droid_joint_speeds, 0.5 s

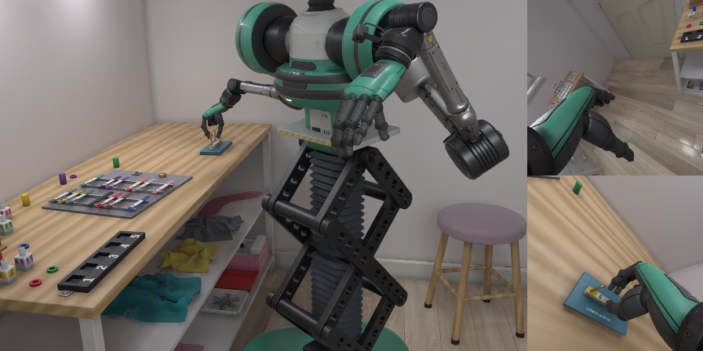R joints -43 15 88 78 67 -55 -42, -115 -751 65, -8 -11 -99, 60 -80 4, 17, tips 15 31 124, 24 63 126, 6 63 126, -10 40 62, -21 40 55. L joints -4 44 50 138 65 -109 9, 321 404 333, 0 0 -100, -100 0 0, 96, tips 15 12 123, 21 -106 124, 4 -106 125, -13 -107 122, -28 -104 102. Torso joints 298. Base. Camera 1012 1027 576, -58 -75 -31, -79 62 -4

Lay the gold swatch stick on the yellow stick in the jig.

[0.00, -0.07, -0.13, 0.59, -0.33, -0.14, 0.64, 0.83, 0.000, 0.000, 0.000, 0.000, 0.000, 0.000, 0.000, 0.000, 0.000, 0.000, 0.000, 0.007, -0.001, -0.002, 0.005, 0.00, 0.00, 0.00, 0.00, 0.00, 0.00, 0.00, 0.00, 0.000, 0.000, 0.000, 0.000, 0.000, 0.000, 0.000, 0.000, 0.000, 0.000, 0.000, 0.000, 0.000, 0.000, 0.000, 0.000, 0.000, 0.000, 0.000]
